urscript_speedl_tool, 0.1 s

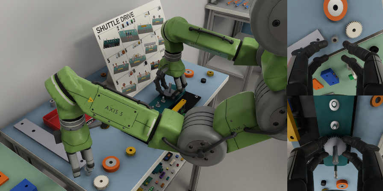R 111 610 853, 1 100 2, -82 -1 57, 30, tips 19 -23 146, 18 23 146, -18 23 146, -18 -23 146. L -161 596 491, -1 100 0, 43 0 -91, 30, tips 18 23 147, 18 -23 147, -18 -23 147, -18 22 147. Base. Camera 1530, 1 59 80, 100 -2 0

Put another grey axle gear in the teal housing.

speedl(in_tool([0.000, 0.000, 0.000, 0.00, 0.00, 0.00]), a=5) # right
rq_move(224) # right
set_thumb([0.000, 0.000, 0.000]) # right
set_index([0.000, 0.000, 0.000]) # right
set_middle([0.000, 0.000, 0.000]) # right
set_ring([0.000, 0.000, 0.000]) # right
speedl(in_tool([0.000, 0.000, 0.000, 0.00, 0.00, 0.00]), a=5) # left
rq_move(195) # left
set_thumb([0.000, 0.000, 0.000]) # left
set_index([0.000, 0.000, 0.000]) # left
set_middle([0.000, 0.000, 0.000]) # left
set_ring([0.000, 0.000, 0.000]) # left
set_base([0.000, 0.000, 0.00])
